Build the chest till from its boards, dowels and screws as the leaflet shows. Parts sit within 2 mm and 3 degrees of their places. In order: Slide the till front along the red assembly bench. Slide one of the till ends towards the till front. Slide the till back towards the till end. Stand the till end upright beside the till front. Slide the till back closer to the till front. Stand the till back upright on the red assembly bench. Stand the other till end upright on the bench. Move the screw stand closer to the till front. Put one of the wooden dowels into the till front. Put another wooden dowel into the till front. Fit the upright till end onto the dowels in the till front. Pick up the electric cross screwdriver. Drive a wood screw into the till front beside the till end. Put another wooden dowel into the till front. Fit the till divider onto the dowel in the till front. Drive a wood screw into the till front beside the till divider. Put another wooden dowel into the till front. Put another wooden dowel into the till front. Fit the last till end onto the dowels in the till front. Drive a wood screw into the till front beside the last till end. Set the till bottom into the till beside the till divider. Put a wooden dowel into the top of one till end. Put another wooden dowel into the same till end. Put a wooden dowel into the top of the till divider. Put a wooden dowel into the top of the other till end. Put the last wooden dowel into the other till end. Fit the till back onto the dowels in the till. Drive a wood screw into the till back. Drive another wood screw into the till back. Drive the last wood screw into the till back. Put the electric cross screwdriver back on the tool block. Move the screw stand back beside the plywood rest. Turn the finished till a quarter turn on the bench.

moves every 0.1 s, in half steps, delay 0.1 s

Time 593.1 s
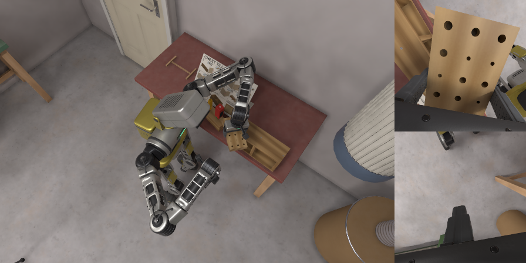C565 R507809339500600500562500579000e463768284 L538809404500600500403500478090e548760475

B433496566
B435496564
B438496561
B443497556
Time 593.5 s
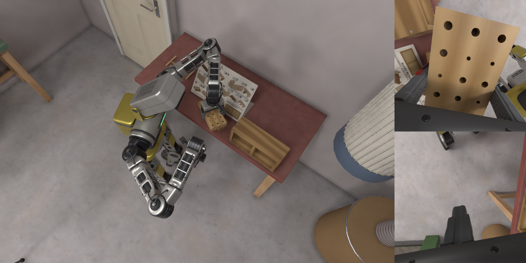C565 R492809362500600500545500589000e459768300 L509809432500600500409500459090e505760503

B448497551
B454498545
B461499539
B469499531
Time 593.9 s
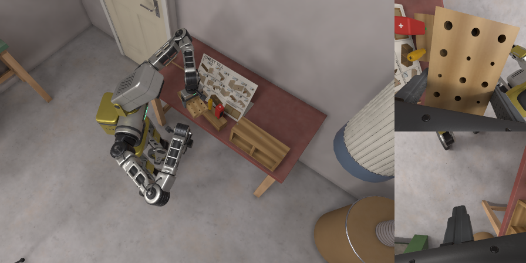C565 R479809375500600500533500594000e456768308 L487809446500600500415500447090e478760515

R502502498 B477499522
L504498497 B486500514
L503498495500502500500 B495500507
R502500500 B507500508
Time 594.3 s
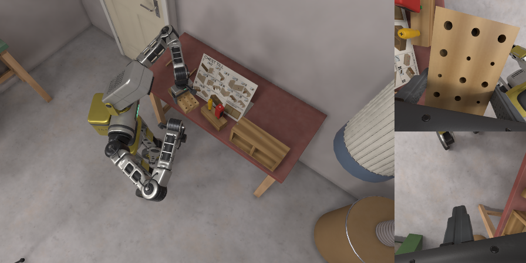C565 R473809381500600500527500596000e453768313 L476809452500600500418500442090e460760522

L502498500 B520500519
B533501534
L504500504 B544502547
R504500504 L502500504 B553503556
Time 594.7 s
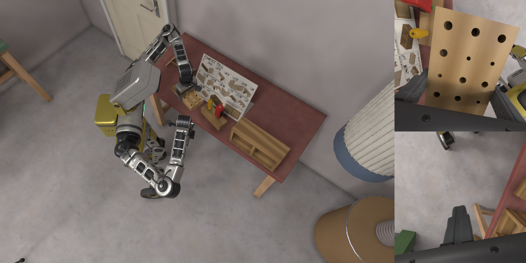C565 R490809388500600500517500598000e476768319 L486809460500600500424500435090e463760528

B558504562
L500500502500498500500 B559504564
L500498502 B558503562
B553503557
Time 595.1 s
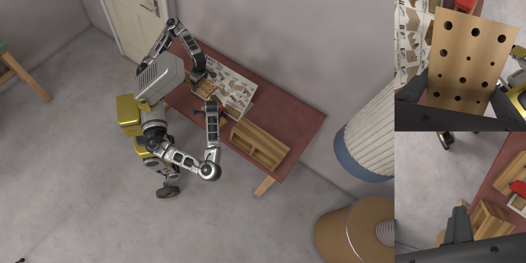C565 R521809409500600500498500600000e521768339 L503809479500600500439500421090e466760541

R498500500 B545502549
B535502538
L497496497 B523501524
B509500510
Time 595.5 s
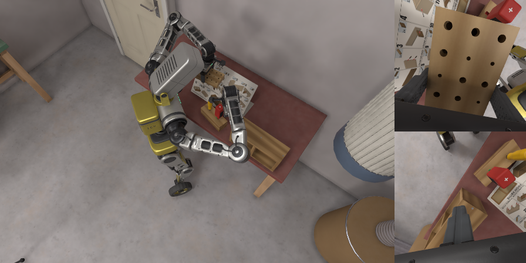C565 R538809426500600500486500599000e546768355 L512809493500600500449500414090e468760549

R497500495 L497496495
hold
L500498500500502500500
R502500501
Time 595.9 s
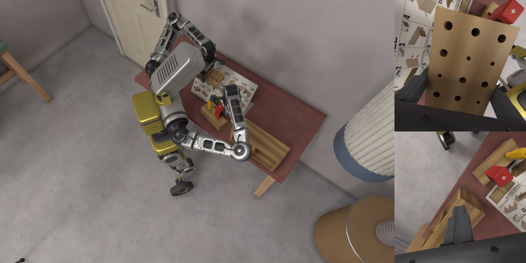C565 R537809425500600500486500599000e546768355 L512809492500600500448500414090e468760549

hold
hold
hold
hold
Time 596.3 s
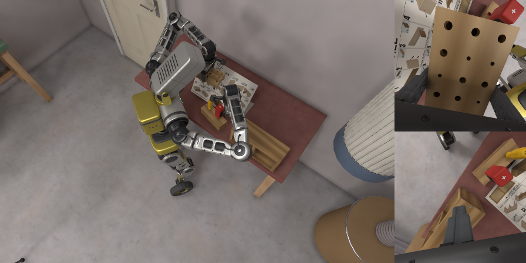C565 R537809425500600500486500599000e546768355 L512809492500600500448500414090e468760549

L500498521
L501498546500502500500
L505498578
L507498606500504500500
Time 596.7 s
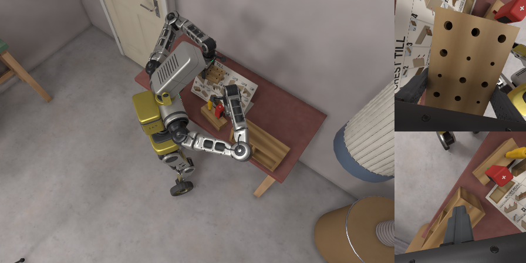C565 R537809425500600500486500599000e546768355 L513809502500600500447500415090e462764553

L509496621500504500500
L510496627500504500500e445520518
L510498632502504501500
L512498634502504499500
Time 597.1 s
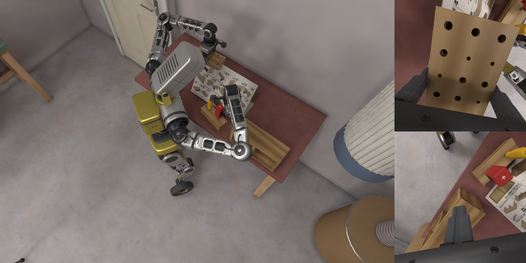C565 R537809425500600500486500599000e546768355 L515809530500600499444499417090e450770557

L508502631502504499500
L505508628502504501500
L506526612
L507550591502502499500
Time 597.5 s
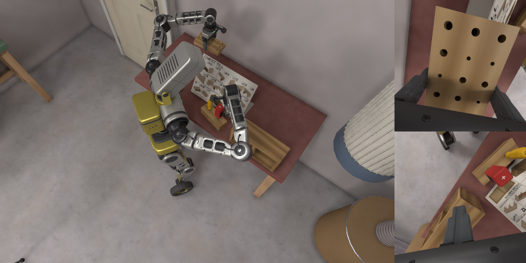C565 R537809425500600500486500599000e546768355 L516812558500600499442499418090e446774559

L508582569502502499500e497520503
L506606554e497526503
L507616548501502498500e503532503
L508618546e514532502
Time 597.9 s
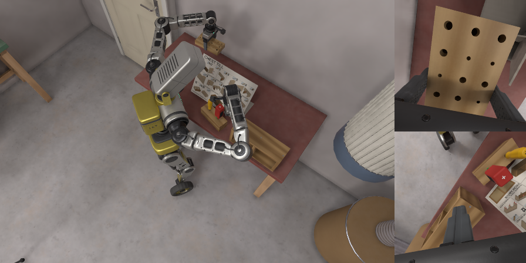C565 R537809425500600500486500599000e546768355 L517834572500600500441500419090e446780559

L508618546500502500500e525528499
L507620548
L505620549502502499500
L503616549
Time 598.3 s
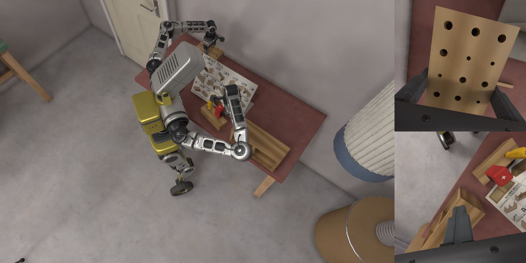C565 R537809425500600500486500599000e546768355 L518861583500600500440500420090e453788559

L504608543501502498500
L505598535
L505582520
L504566507
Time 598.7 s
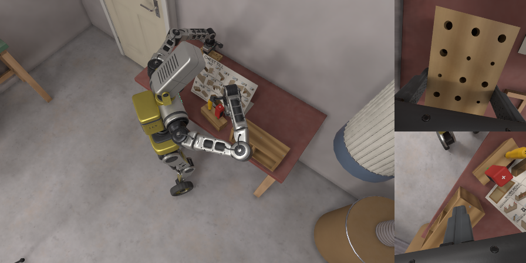C565 R537809425500600500486500599000e546768355 L518881590500600499439499421090e461797556

L504548501
L502532499
L501520498
L500512500
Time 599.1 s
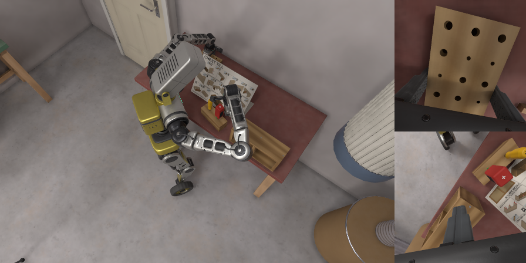C565 R537809425500600500486500599000e546768355 L518891591500600500439500421090e466805553

hold
L500506500500502500520
hold
L500502500500500500500
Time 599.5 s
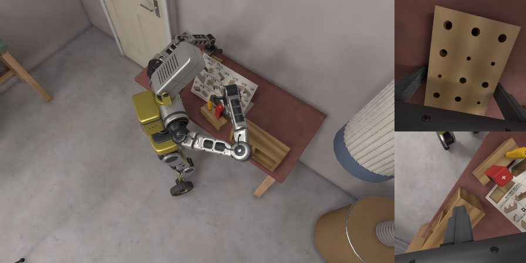C565 R537809425500600500486500599000e546768355 L518893591500600500439500421110e467806552

hold
hold
hold
R507508525515498500500 L500488500e498488506
R520516555532498499500 L500474500e491476510
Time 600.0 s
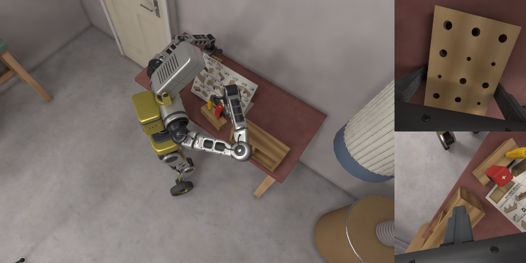C565 R538809427500600504485496599000e546769355 L518892591500600500439500421110e466805552

R534522586552500498500 L498452499e481466517
R548522609571502497500 L496430499e471456521
R568512605579506491500 L498408499e467448520
R587502587582514484500 L500396500
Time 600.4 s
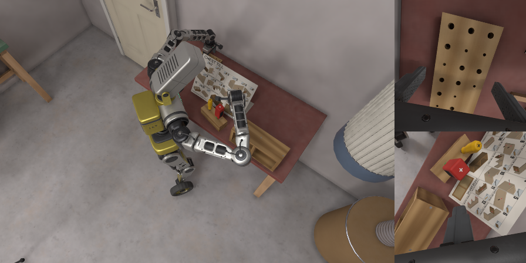C565 R549814449504587550486451586000e547780350 L518877591501600500439501421110e460795556

R607498553578522474500 L502398501
R620496516569528468500 L501410502
R609500481554530465500 L499444502
R591504457539528465500 L500478500
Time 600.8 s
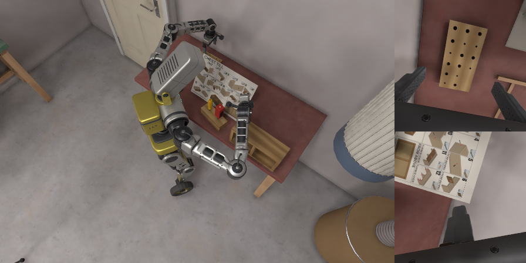C565 R573814454532548582484418555000e540793339 L518858591501600500439501421110e456788558

R579506448531526465500 L500492500
R565510439522524467500
R551514431512522466500
R543516429505522466500
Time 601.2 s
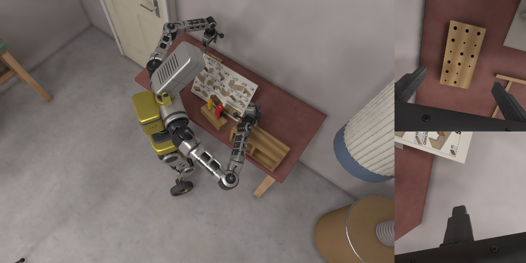C565 R586815442553525581473414544000e533800332 L518857591500600500439500421110e456788558

R537516429503520468500
R524514430497516468500e452526472
R513514433493512467500e452518472
R508512436491512466500e451522476
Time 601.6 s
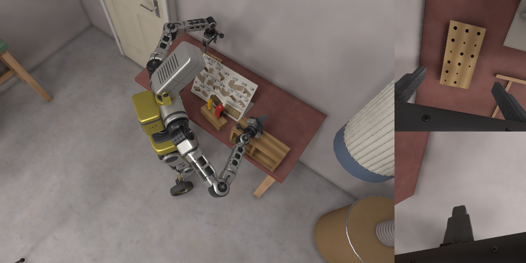C565 R593819425568508573457425550000e519809323 L518857591500600500439500421110e456788558

R508514436490512468500
R499516437486508469500
R488520440480504467500
R483518443478502467500
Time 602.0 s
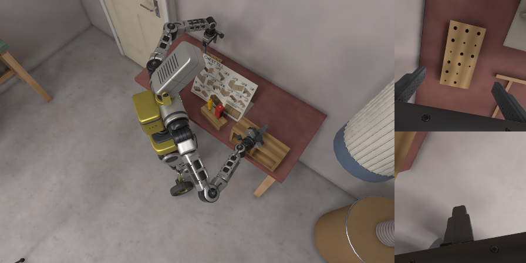C565 R592822411573499568443443559000e506817319 L518857591500600500439500421110e456788558

R482520441476502466500
R467528441467498462500e381614552
R447534439456490458500e381596562
R440532450457486463500
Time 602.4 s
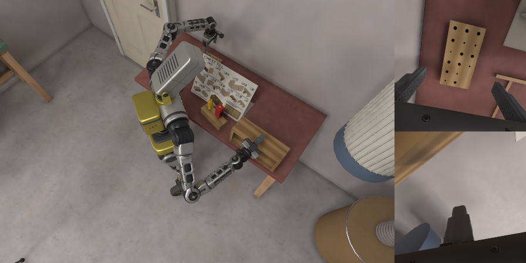C565 R584828398570496572430478567000e481838328 L518857591500600500439500421110e456788558

R449526469466486472500
R466514486478490481500
R487506496
hold
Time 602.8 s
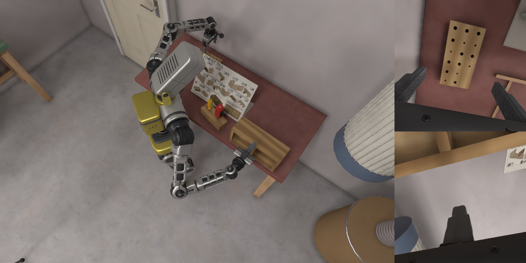C565 R576833393564500576424500564000e472841332 L518857591500600500439500421110e456788558

R501498502500498500500
hold
hold
B495500500
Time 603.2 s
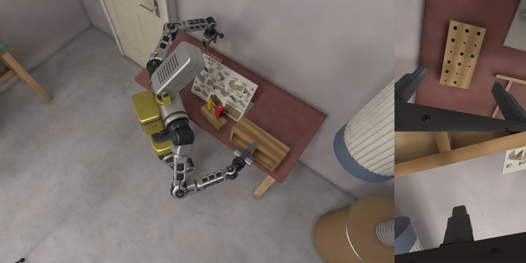C565 R576832393564500577423500564000e472841331 L518857591500600500439500421110e456788558

B484500500
B472500500
B468500500
B475500500
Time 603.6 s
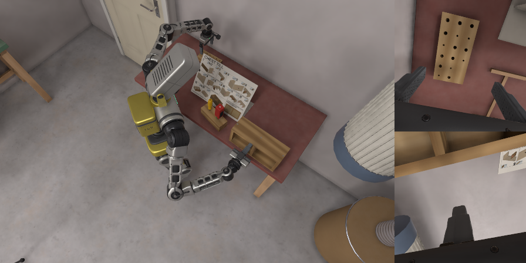C565 R569832390564500577423500564000e466841329 L510857588500600500439500421110e450788556

hold
hold
hold
hold
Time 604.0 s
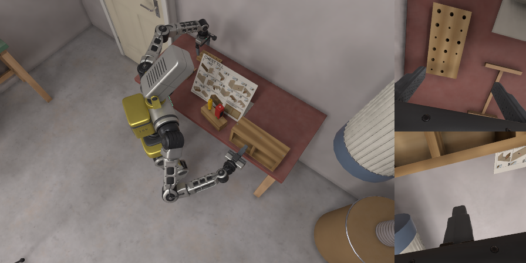C565 R565833389564500577423500564000e460841327 L506857586500600500439500421110e443788553

hold
hold
R509524505500500500540
R519552507500500500540
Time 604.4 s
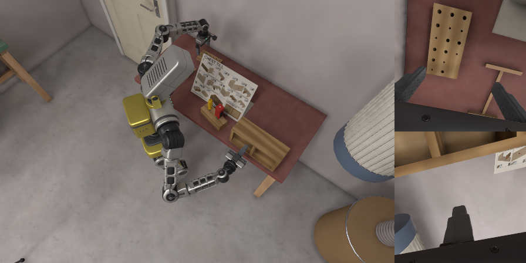C565 R565834389564500577423500564003e461842328 L506857586500600500439500421110e444788554

R530584513500500500540
R537610517500500500516
R539624517e530548577
R537622515e535540574
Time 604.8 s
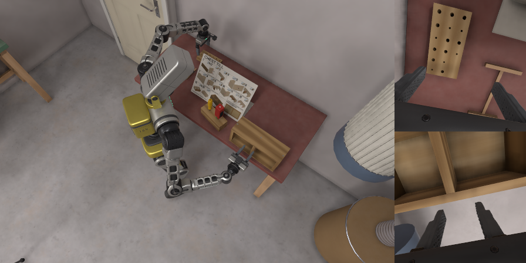C565 R572854392564499577423500564050e464849337 L506857586500600500439500421110e444788554

R527594514e533526553
R521562508499502502500
R512532503
hold
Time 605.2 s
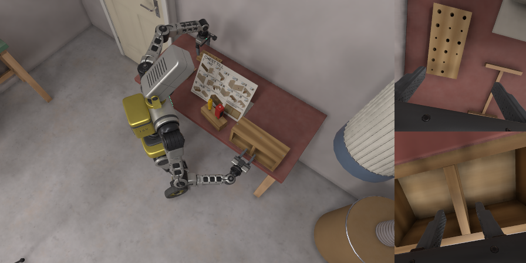C565 R578872395564499577423500564050e472856350 L506857586500600500439500421110e444788554

hold
hold
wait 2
R501500498
hold
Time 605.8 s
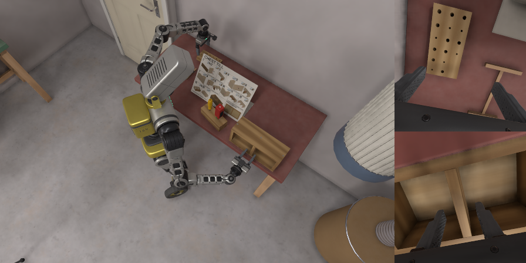C565 R578872394564500577423500564050e472856350 L506857586500600500439500421110e444788554

hold
hold
R510500509
R519500520
R528500533
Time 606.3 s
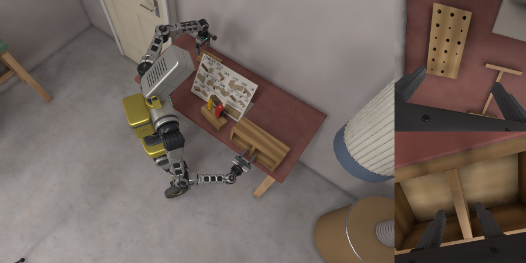C565 R580872396564500577423500564050e474856351 L506857586500600500439500421110e444788554

R535500543
R539500546
R537498544
R531498538
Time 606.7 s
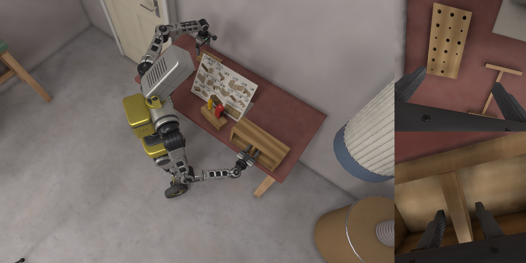C565 R587872405564499577423500564050e481857355 L506857586500600500439500421110e444788554

R527500530
R517502521
R509502511
hold
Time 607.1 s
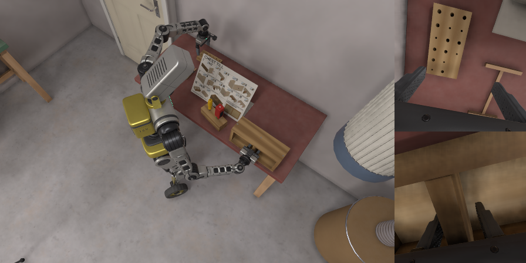C565 R592872411564500577423500564050e487856360 L506857586500600500439500421110e444788554

hold
R500500500500498500460
R500500500500498500460
R500500500500500500460
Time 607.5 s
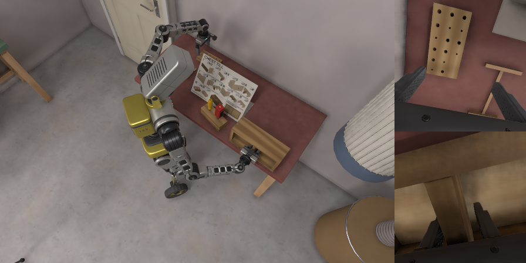C565 R592872412563500577423500563017e487856360 L506857586500600500439500421110e444788554

R502500499500502500483
R502498499
R502494499
R502488499
R502474499e495498495
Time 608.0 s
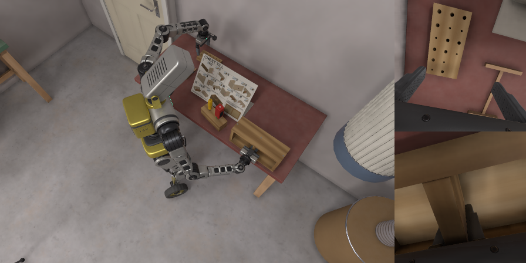C565 R592872412563500577423500563018e487856360 L506857586500600500439500421110e444788554

R503456497e496496486
R502438499
R499432502
R497442503
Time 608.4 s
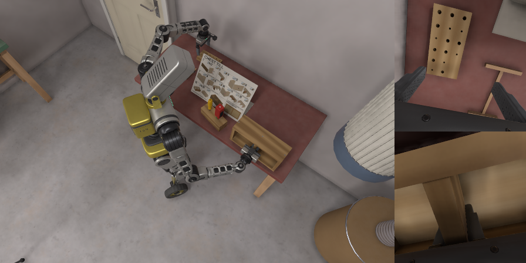C565 R593863411564501577423499564018e487855355 L506857586500600500439500421110e444788554

R498458501
R498478501
hold
hold
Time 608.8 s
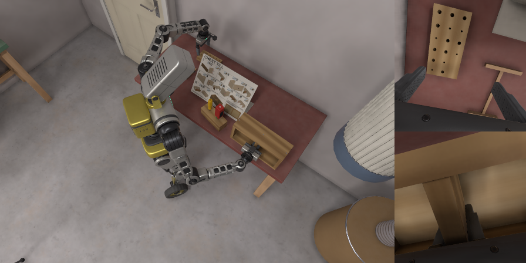C565 R593859411564501577423500564018e487854353 L506857586500600500439500421110e444788554

hold
hold
R498488501
R498486501
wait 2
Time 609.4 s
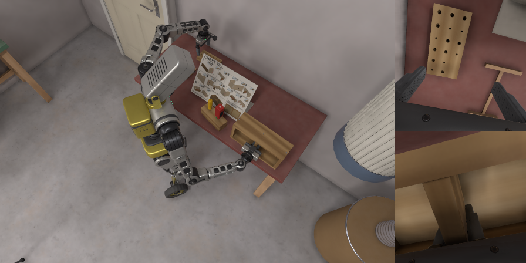C565 R593859411564500577423500564018e487854352 L506857586500600500439500421110e444788554

hold
R498494501495500505500
R499496502484500512500
R499500504474498518500e534454431
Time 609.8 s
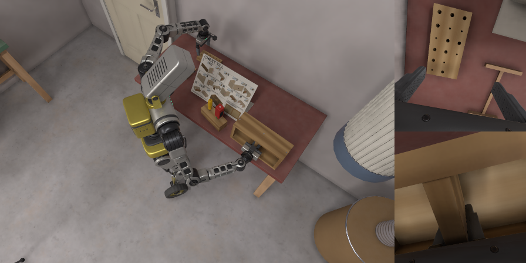C565 R593860412564509576424499565018e489851347 L506857586500600500439500421110e444788554

R499502504468496524500
R499504504465496528500e563428439
R501504502465498528500
R502504507465498528500
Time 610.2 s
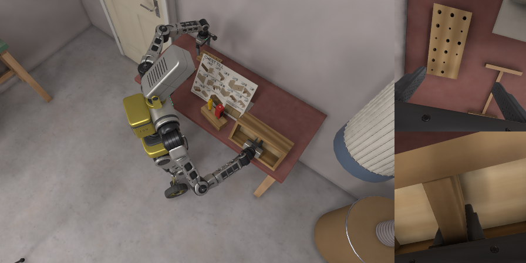C565 R593864413557544570423500563018e501838335 L506857586500600500439500421110e444788554

R504502507463498529500
R505502504462500531500
R507500504462500531500
R505500505462498531500
